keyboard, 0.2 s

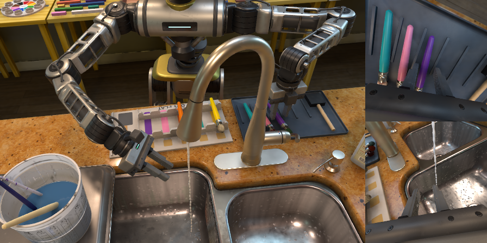R -71 673 484, 77 60 -21, -24 -3 -97, 30. L 289 690 712, 0 100 0, 97 0 23, 34. Base. Camera 1626, -3 71 71, 100 4 0

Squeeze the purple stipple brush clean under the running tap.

-
